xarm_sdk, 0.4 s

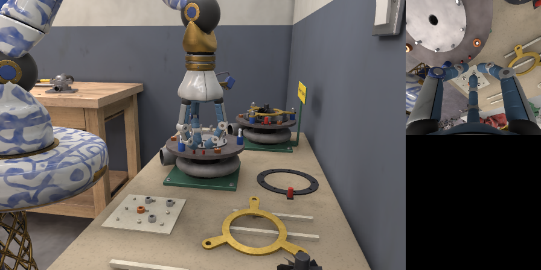R 463 36 120, 0 1 -100, 44 -90 -1, 20, tips 0 -19 146, 15 9 146, -15 9 146. Base. Camera 580 -574 317, -17 94 -28, 98 18 1
arm.set_servo_cartesian([463.3, 35.5, 120.5, -179.6, 0.0, 26.0])
arm.set_gripper_position(118)
arm.move_thumb(0.0, -18.7, 146.0)
arm.move_index(14.8, 8.6, 145.7)
arm.move_middle(-15.4, 8.9, 145.6)
base.move(0.0, 0.0, 0.0)

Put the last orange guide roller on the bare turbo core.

arm.set_servo_cartesian([400.2, -36.0, 69.1, -179.6, 0.2, 6.8])
arm.set_gripper_position(141)
arm.move_thumb(0.0, -19.4, 146.3)
arm.move_index(17.4, 9.7, 146.5)
arm.move_middle(-17.0, 10.3, 146.5)
base.move(0.1, -0.1, 0.0)
